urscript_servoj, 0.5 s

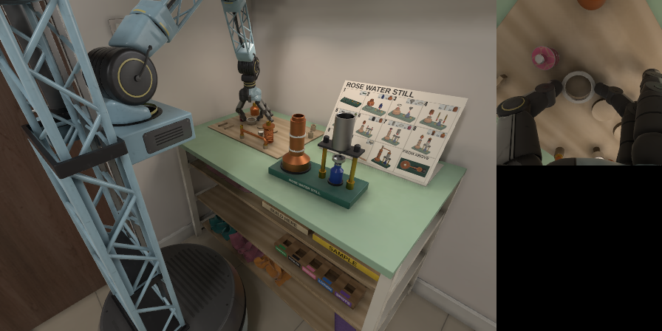R joints -8 50 9 102 -7 20 69, 743 199 795, 13 11 -99, 64 -76 0, 51, tips 0 -40 176, 30 106 172, 0 35 178, -30 106 172. Torso joints 520. Base. Camera -203 -708 1285, 60 61 -52, 69 -73 -5
servoj([-0.1351, 0.8726, 0.1582, 1.7720, -0.1253, 0.3530, 1.2124])
rq_move(169)
set_thumb([0.000, -0.040, 0.176])
set_index([0.030, 0.106, 0.172])
set_middle([0.000, 0.035, 0.178])
set_ring([-0.030, 0.106, 0.172])
set_torso([0.520])
set_base([0.000, 0.000, 0.0000])

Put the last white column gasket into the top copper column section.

servoj([-0.1323, 0.8448, 0.1621, 1.7788, -0.1196, 0.3740, 1.2093])
rq_move(194)
set_thumb([0.000, -0.034, 0.175])
set_index([0.030, 0.108, 0.170])
set_middle([0.000, 0.026, 0.177])
set_ring([-0.030, 0.108, 0.171])
set_base([0.000, 0.000, 0.0001])
